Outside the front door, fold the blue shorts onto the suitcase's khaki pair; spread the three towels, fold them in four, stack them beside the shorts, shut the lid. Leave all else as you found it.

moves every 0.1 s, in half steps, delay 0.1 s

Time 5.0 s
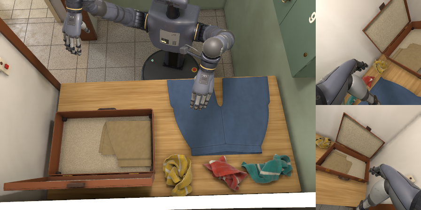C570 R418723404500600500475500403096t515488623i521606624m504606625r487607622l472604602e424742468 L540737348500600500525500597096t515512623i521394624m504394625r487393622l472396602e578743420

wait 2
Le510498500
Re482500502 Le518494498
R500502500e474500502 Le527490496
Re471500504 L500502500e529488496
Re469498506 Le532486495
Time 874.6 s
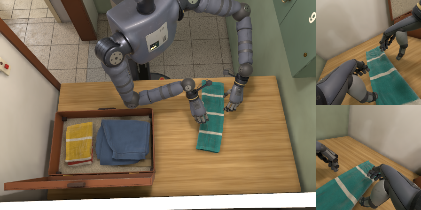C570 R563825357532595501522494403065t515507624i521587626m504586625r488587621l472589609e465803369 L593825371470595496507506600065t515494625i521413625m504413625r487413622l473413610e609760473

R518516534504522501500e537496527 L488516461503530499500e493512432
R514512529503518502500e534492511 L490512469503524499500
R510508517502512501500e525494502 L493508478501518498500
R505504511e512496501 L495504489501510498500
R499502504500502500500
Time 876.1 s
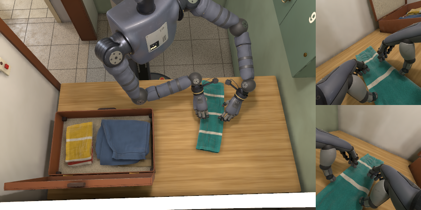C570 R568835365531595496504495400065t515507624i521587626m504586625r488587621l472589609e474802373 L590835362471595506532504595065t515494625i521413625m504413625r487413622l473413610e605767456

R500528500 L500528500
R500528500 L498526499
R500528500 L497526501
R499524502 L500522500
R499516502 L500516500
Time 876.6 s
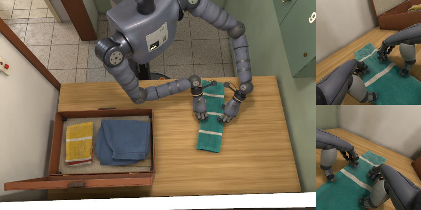C570 R568843365531595495504494400065t515507624i521587626m504586625r488587621l472589609e473802374 L590842362471596505531504595065t515494625i521413625m504413625r487413622l473413610e602771454

L500510500
Rr500501500
R501502498499500502500 L500504500499500502500
Lt500499500
R500502500500500500500 L500502500500500500500
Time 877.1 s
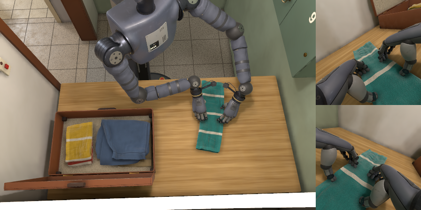C570 R568844365531595495504493400065t515507624i521587626m504587625r488587621l472589609e473803374 L590844362471595505531505595066t515494625i521413625m504413625r488413622l473413610e601772454

hold
hold
Rt500505501i500497500m500496500r500496500l500496500 Lt500496500i500504500m500504501r500504500l499500499
Rt500506500i500496500m500495500r500495500l500495500 Lt500495500i500505500m500505500r500505500l499501499
Rt500505500i500496500r500495500l500495500 Lm500505500
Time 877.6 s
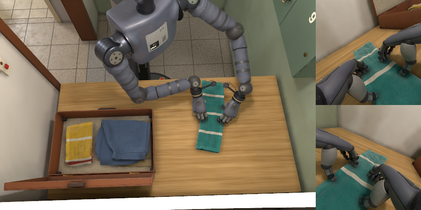C570 R568844365531595495504493400062t515508625i521586626m504586625r488586621l473587609e473803374 L590844362471595504531505595063t515493624i521415625m504415625r488414622l473414610e601772454

Ri500496500m500495500r500495500l500495500 Lt500495500i500505500m500505500r500505500l500499499
Rt500504500i500495500m500495500r500495500l500495500 L501504503i500505500m500505500r500505500l500497498
Rm500495500r500495500l500495500 Lt500496500i500505500m500505500r500505500l499497498
Rt499504500i500495500m500495500r500495500l500495500 Lt500496500i500505500m500505500r500505500l499492498
Rt499504500i500495500m500495500r500495500l500495500 Lt500495500i501505500m500505500r500505500
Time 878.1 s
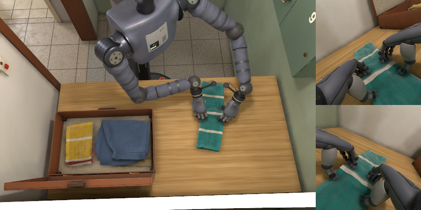C570 R568844365531595495504493400051t516513624i521579626m504579626r488578621l472579609e473803374 L590844362471595504531505595051t515488624i520422625m504422625r488421622l474418611e601772454

Rt499504500i500494500m500495500r500495500l500495500 Li501505500m500505500r500505500
Rt500505500i500494500m500495500r500495500l500495500 Lt499495500i500505500m500505500r500505500
Rt500505500i500494500m499495500r500495500l500495500 Lt499495500i500505500m500505500r500505500
Rt500505500i500494500m499494500r500495500l500495500 Li500505500m500505500r500505500
Rt499505500i500494500m499494500r500495500l500495500 Lt500495500i500505500m500505500r499505500
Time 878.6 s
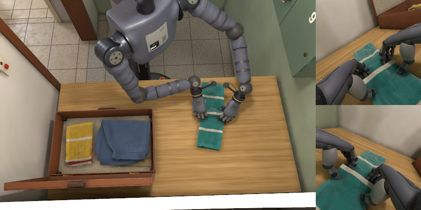C570 R568844365531595495504493400039t516518625i521570626m504573626r488571622l472571609e473803374 L590844362471595504531505595038t515483625i521430625m504428625r488428622l473410609e601772454

Rt499505500i500494500m500494500r500495500l500495500 Lt500495500i500505500m500505500r499505500
Rt499506500i500494500m500494500r500495500l500495500 Lt500495500i500505500m500505500r500505500
Rt500506500i500493500m500494500r500495500l500495500 Lt500495500i500506500m500506500r500506500
Rt500507499i500493499m500494499r500495500l500495500 L502504501t500495500i500506500m500506500r500506500
R498504499t500507499i500493499m500493499r500495500l500495500 Lt499495500i500506500m500506500r500506500
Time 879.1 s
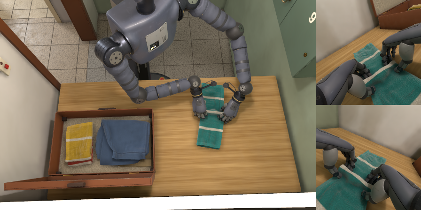C570 R568844365532595495504493400024t515524625i521561626m504566626r488564622l472563609e473803374 L590844362470595504531506595025t516477625i521438626m504435626r488435622l472410609e601772454

Rt500506500i500493500r500495500l500495500 Lt499494500i500506500m500506500r500506500
Rt500505500i500495500m500495500r500495500l500495500 Lt499494499i500506499m500506499r500506500
Rt500505500i500494500m500495500r500495500l500495500 Lt500493499i500507499m499507499r500506499
Rt499507500i500492499m500495500r500495500l501494500 Lt500493499i500507499m499507499r500506499
Rt499508499i500492498m500494499r500494500l501494500 Li500506500r500506500
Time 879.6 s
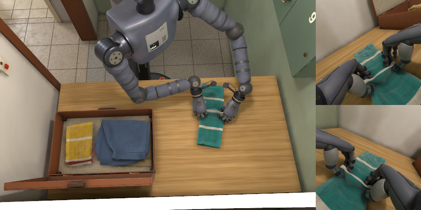C570 R568844365532595495504493400013t516529625i521555627m504559626r488558622l472555609e473803374 L590844362470595504531506595013t516472625i521445626m504442626r488443622l472410609e601772454

Rt500509499i500492498m500494499r500494500l501495500 Lt499495500i500506499m500506500r500505500
Rt500504499i500496499m500494499r500494499 Lt499494499i499507498m500506499r500505500
Rm500494500r500493499 Lt499498499m500507499r500506499
Rm500494499 Lt500488497i499507498m501504498
Rt501523493i498488495m500495497 Lt502470489i498515493m501508495l500501500
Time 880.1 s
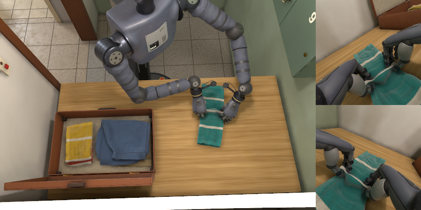C570 R568844365532595495504493400009t516529626i522552626m504555627r487550622l473549609e473803374 L590844361470595504531506595009t516472625i521449626m503448626r488451622l472410609e601772454

R499506502t503540483i497479490m500491494 Lt505456479i497523488m501511493l500502501
Rt506551472i496472485m500488492 Lt505453475i495524487m501513493r500501500
Rt506548473 Lt505453474l500502501
Li495526486m502513493
Rt506547473m503488494 Lt506454474m501514493l501501500
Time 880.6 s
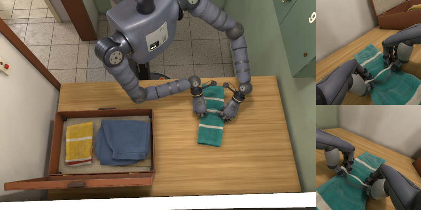C570 R568844365532595495504493400004t515534625i522552626m502553625r487549622l473549609e473803374 L590844362470595504531506595004t516468624i522450626m504449625r488453622l472412610e601772454

Li496527485l501499500
hold
Li496528485
hold
Ll500501500
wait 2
R498498499 L502496501l500501500
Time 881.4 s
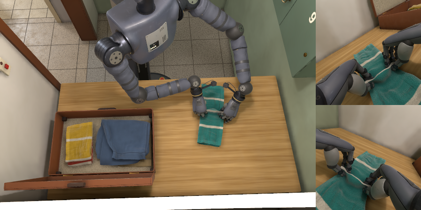C570 R568844365532595495504493400003t516534625i522553626m505553625r487549622l473549609e473803374 L590844362470595504531506595003t516467625i522449626m507449625r488453622l472413610e601772454

R498488499 L502488501
R498476499 L503478499l500501500
R498466499500502500500e506496492 L503468499500502500500l500501500
R499462502e510490478 L501460498
R499460502e513486470 L501458498l500501500
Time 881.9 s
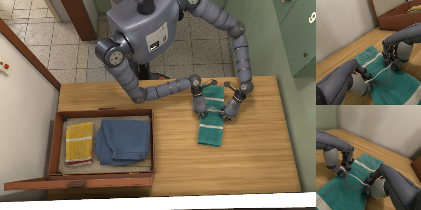C570 R568840365531595495503493400003t516535625i522553626m505553625r487549622l473549609e473802374 L590840362470595505532505595003t516467625i522449626m507450625r488453622l472415610e603770455

R498458499e510490478 L502458501
R498456499e509494490 L502456501
R500454500e510494492 L502454501l500501500
R499454502 L500454500
R497454501 L501454498
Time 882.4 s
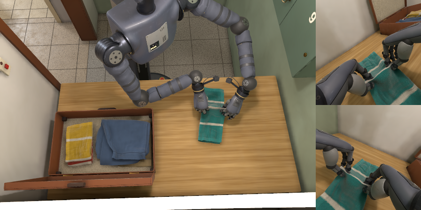C570 R568828365531595494503493400003t516535625i522553626m505553625r487549622l473549609e476800369 L590828362470595505532505595003t516467625i522449626m507450625r488453622l472416610e606765458

R498454499 L501452498
R498452499496500499500e518486481 L501450498496498502500
R498450499490498500500e520484475 L502448501492498502500e511478519
R497448498487496501500e518486481 L501446503489498502500l500501500e510480524
R496446499488496499500e515488486 L499446502488496504500e508484524
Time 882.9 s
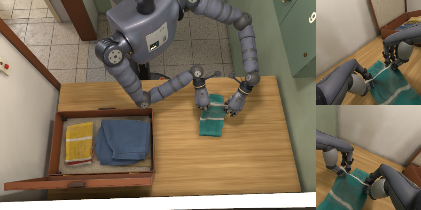C570 R568815364531595491503490401003t516535625i522553626m505554625r487549622l473549609e480797365 L590815362470595502531508595003t516467625i522449626m507449625r488453622l472417610e609759461

R496446499488496499500e515486486 L497444501487496505500e506486523
R493446496486496500500e516484484 L497444501487496505500
R493446493487492501500e513484477 L496444499488492507500
R492444490488488504500t505546473i496470484e510484475 L493446500490488508500
R489444488489488505500e505492486 L494444498490486508500
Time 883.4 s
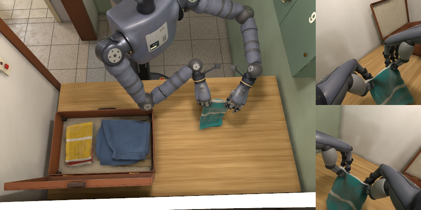C570 R566800363532593481508478403003t517535625i522553627m505554625r487549622l473549609e484793361 L589801361466593489526520594003t516467624i522449626m507449625r488453622l472418610e611755467

R489446488491488503500e500500500 L491446499491488506500
R490456491491490503500m500487493e499504504 L493456500494490506500
R493468493492492502500e501502503 L496468499494492506500
R496484495e499500502 L497484501
L500494500
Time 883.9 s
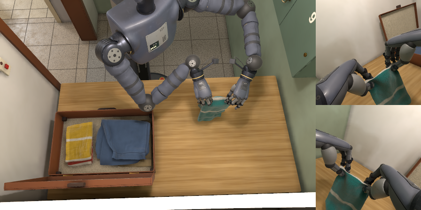C570 R564788360531592476518470406003t517535625i522553627m508554625r487548622l473549609e485792359 L587788361462590479515529595003t516467624i522449626m507449626r488453622l472418610e612752473

Rm497487493
hold
hold
hold
hold
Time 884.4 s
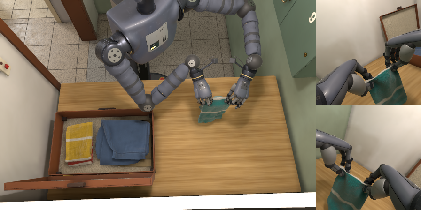C570 R564787360532592476519469407003t517536625i522553627m506554625r487548622l473549609e484792359 L587787361462590478515529595003t516467624i522449626m507449626r488453622l472418610e612752473

hold
hold
hold
hold
hold
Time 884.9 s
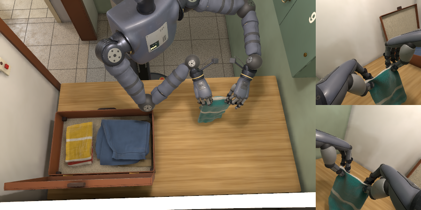C570 R564787360532592476519469407003t517536625i522553627m506554625r487548622l473549609e484792359 L587787361462590478515529595003t516467624i522448626m507449626r488453622l472418610e612752473

hold
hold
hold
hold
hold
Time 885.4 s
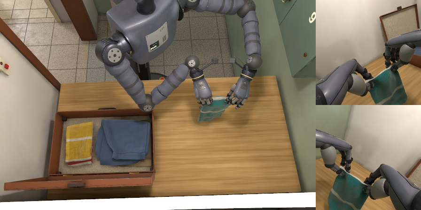C570 R564787360532592476519469407003t517536625i522553627m506554625r487548622l473549609e484792359 L587787361462590478515529595003t516467624i522448626m507449626r488453622l472418610e612752473

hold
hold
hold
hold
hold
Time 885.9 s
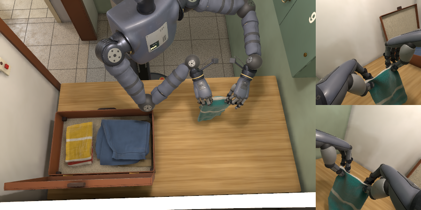C570 R564787360532592476519469407003t517536625i522553627m506554625r487548622l473549609e484792359 L587787361462590478515529595003t516467624i522448626m507449626r488453622l472418610e612752473

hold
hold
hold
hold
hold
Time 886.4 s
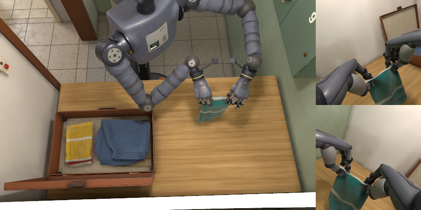C570 R564787360532592476519469407003t517536625i522553627m506554625r487548622l473549609e484792359 L587787361462590478515529595003t516467624i522448626m507449626r488453622l472418610e612752473

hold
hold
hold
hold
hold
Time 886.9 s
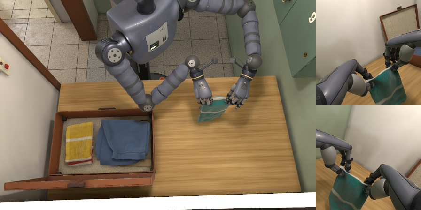C570 R564787360532592476519469407003t517536625i522553627m506554625r487548622l473549609e484792359 L587787361462590478515529595003t516467624i522448626m507449626r488453622l472418610e612752473

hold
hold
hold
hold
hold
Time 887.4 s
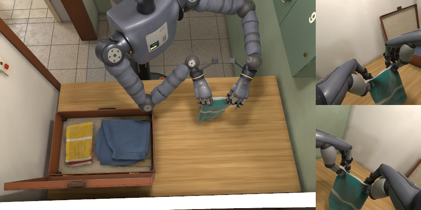C570 R564787360532592476519469407003t517536625i522553627m506554625r487548622l473549609e484792359 L587787361462590478515529595003t516467624i522448626m507449626r488453622l472418610e612752473

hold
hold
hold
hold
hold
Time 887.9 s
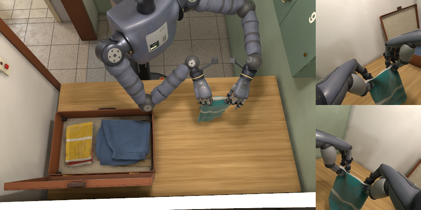C570 R564787360532592476519469407003t517536625i522553627m506554625r487548622l473549609e484792359 L587787361462590478515529595003t516467624i522448626m507449626r488453622l472418610e612752473

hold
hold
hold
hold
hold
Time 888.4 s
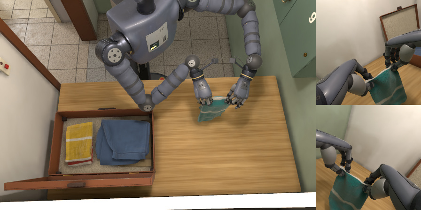C570 R564787360532592476519469407003t517536625i522553627m506554625r487548622l473549609e484792359 L587787361462590478515529595003t516467624i522448626m507449626r488453622l472418610e612752473

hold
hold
R491494492499494502500 L491494496499494502500
R482486480498488503500 L481488489498488503500
R471478468495482504500 L468480486498482503500
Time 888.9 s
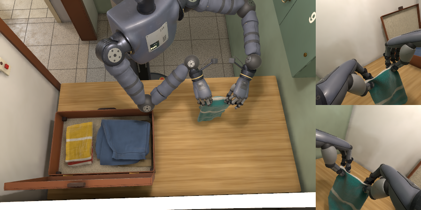C570 R563787359531592476522469407003t517536625i522553627m506554625r487548622l473549609e484792359 L586787360462589477512530595003t516467624i522448626m507449626r488453622l472418610e612752473

R462474460493478503500 L459476482497478505500
R459472458493476503500 L456472480496474507500
R460472456494474506500e446486444 L453472480496474507500
R461472457494474506500e442480444 L453472480494476508500
R461472457492476504500e438478449 L453474480494476508500
